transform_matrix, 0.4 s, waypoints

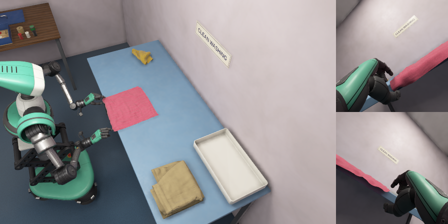R 447 -157 795, 91 1 -42, 42 0 91, 29, tips 15 16 124, 15 77 126, 6 44 75, -10 40 66, -22 40 59. L 484 163 801, 86 1 -51, -51 0 -86, 29, tips 15 -16 124, 15 -77 125, 6 -44 74, -10 -40 66, -21 -39 60. Base. Camera 359 -1272 2320, 28 57 -77, 91 -42 2
right matrix: -0.007 0.423 0.906 0.447 1.000 -0.002 0.008 -0.157 0.005 0.906 -0.423 0.795; gripper: 0.029; thumb: 0.015 0.016 0.124; index: 0.015 0.077 0.126; middle: 0.006 0.044 0.075; ring: -0.010 0.040 0.066; little: -0.022 0.040 0.059
left matrix: 0.009 -0.509 0.861 0.484 -1.000 -0.004 0.008 0.163 0.000 -0.861 -0.509 0.801; gripper: 0.029; thumb: 0.015 -0.016 0.124; index: 0.015 -0.077 0.125; middle: 0.006 -0.044 0.074; ring: -0.010 -0.040 0.066; little: -0.021 -0.039 0.060
base: 0.000 0.000 0.000

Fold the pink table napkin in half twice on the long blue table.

right matrix: -0.007 0.423 0.906 0.447 1.000 -0.002 0.009 -0.157 0.005 0.906 -0.423 0.795; thumb: 0.015 0.017 0.124; middle: 0.006 0.043 0.074; little: -0.021 0.040 0.059
left matrix: 0.009 -0.516 0.857 0.491 -1.000 -0.003 0.008 0.164 -0.001 -0.857 -0.516 0.790; thumb: 0.015 -0.017 0.124; middle: 0.006 -0.043 0.075; ring: -0.010 -0.040 0.065; little: -0.021 -0.039 0.059
